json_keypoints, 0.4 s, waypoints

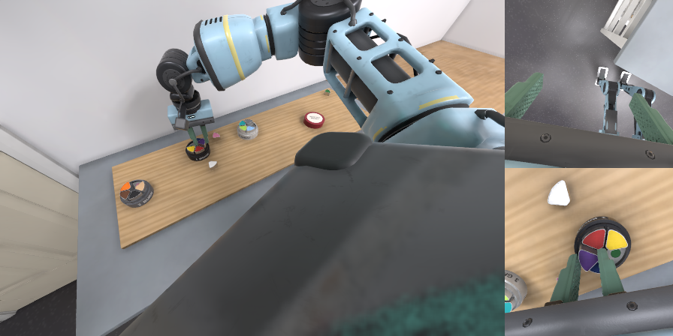R 569 -215 866, 0 0 -100, 49 87 0, 23. L 360 318 998, -1 0 -100, 0 -100 0, 110. Base. Head -46 54. Camera 181 -52 1251, 41 -42 -81, -72 -70 0
{"right": {"points": [569.5, -214.5, 986.2, 558.8, -233.6, 866.3, 579.8, -196.1, 866.2]}, "left": {"points": [360.6, 318.1, 1118.3, 359.8, 252.9, 998.4, 359.7, 382.9, 998.2]}, "base": [0.0, 0.0, 0.000], "head": [-0.800, 0.949]}

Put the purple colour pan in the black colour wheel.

{"right": {"points": [569.4, -214.5, 982.2, 559.5, -232.3, 862.3, 579.0, -197.4, 862.2]}, "left": {"points": [360.6, 318.2, 1118.2, 359.8, 253.0, 998.3, 359.8, 383.0, 998.1]}, "base": [-0.2, 0.0, 0.000]}
